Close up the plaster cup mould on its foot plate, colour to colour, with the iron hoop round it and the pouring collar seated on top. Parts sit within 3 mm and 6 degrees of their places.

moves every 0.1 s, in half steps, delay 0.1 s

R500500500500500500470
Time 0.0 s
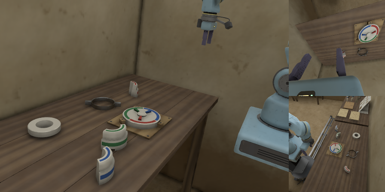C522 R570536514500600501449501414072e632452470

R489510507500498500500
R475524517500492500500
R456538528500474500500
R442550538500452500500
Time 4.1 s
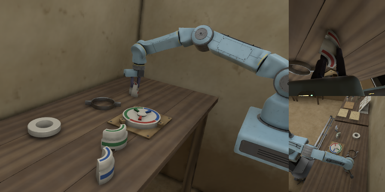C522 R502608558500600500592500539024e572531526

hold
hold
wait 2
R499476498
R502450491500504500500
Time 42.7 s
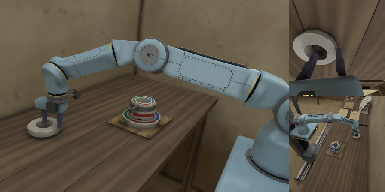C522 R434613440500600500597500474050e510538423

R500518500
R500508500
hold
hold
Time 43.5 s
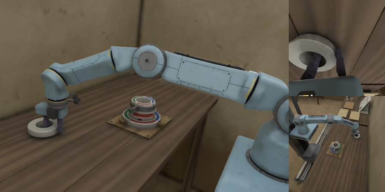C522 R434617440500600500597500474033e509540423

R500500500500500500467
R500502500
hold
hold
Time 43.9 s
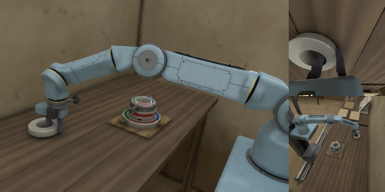C522 R434617440500600500597500474032e509540423

R502478501
R509452504
R528428513
R553420521
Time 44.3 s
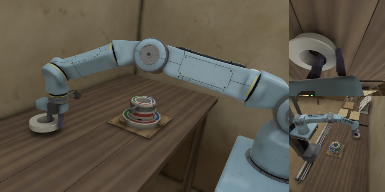C522 R437608441500600500597500474031e512530425

R576430529
R590448534
R597464538
R606470540
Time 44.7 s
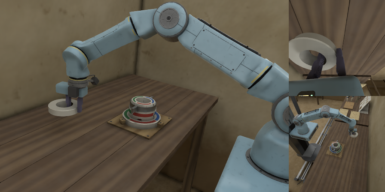C522 R452597448500600500597500474031e522511431

R611472543
R611474545
R613476544
R613474543
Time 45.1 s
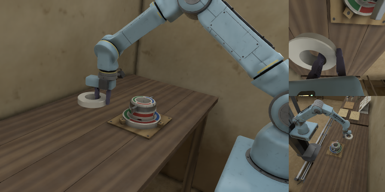C522 R480591458500600500597500474031e542490440

R613474544
R611474545
R609478546
R609480544
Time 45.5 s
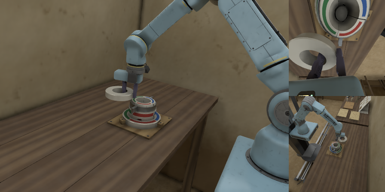C522 R505585468500600500597500474031e560479443

R595490537
R576500529
R551510522
R528518511
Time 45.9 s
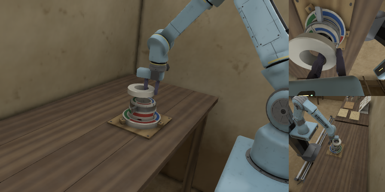C522 R522585475500600499597500474031e570476446

R511516503
hold
hold
hold
hold
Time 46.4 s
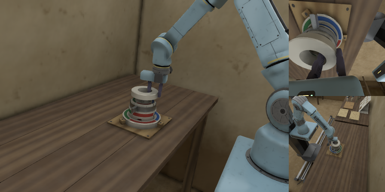C522 R523587476501600499597499474031e570476447

R498504501501500504500
R498510499
R498514499501500504500
R498514501
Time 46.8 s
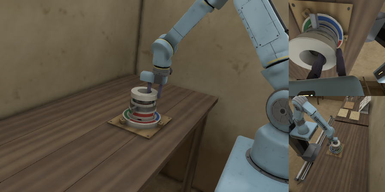C522 R523589475499600500597501474031e570477447

R500514500
R500514500
R500514500
R500512500
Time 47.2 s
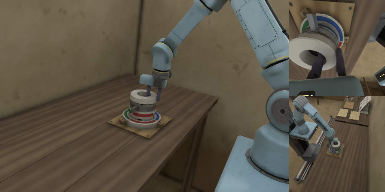C522 R523592475498600500597502474031e569478448

R500506500
hold
hold
R500502500500500500511
hold
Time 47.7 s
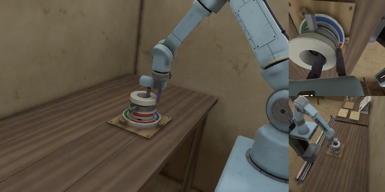C522 R523593475498600500597502474031e568479449

hold
hold
hold
hold
R504476499
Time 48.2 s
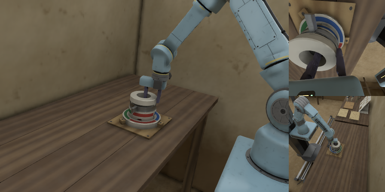C522 R523594475498600500597502474042e568479449

R506448498
R512420491
R516406481
R531420467
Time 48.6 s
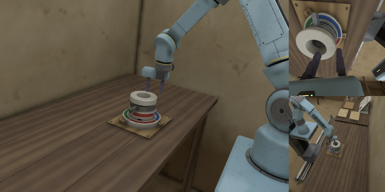C522 R525578473498600500597502474042e576470441

R540446456
R538468457
R529482468
R514494484
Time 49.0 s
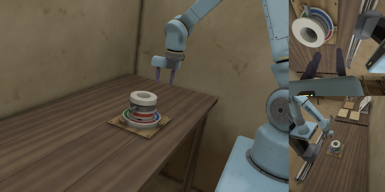C522 R533569465498600500597502474042e583463431

hold
R500500500
hold
hold
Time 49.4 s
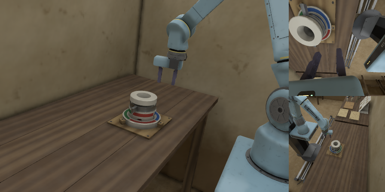C522 R533569464498600500597502474042e584462430

hold
hold
hold
hold
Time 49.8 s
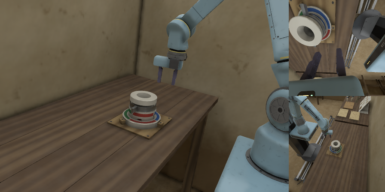C522 R533569464498600500597502474042e584462430

hold
hold
hold
hold
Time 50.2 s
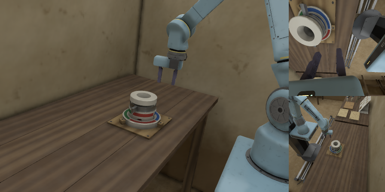C522 R533569464498600500597502474042e584462430

done
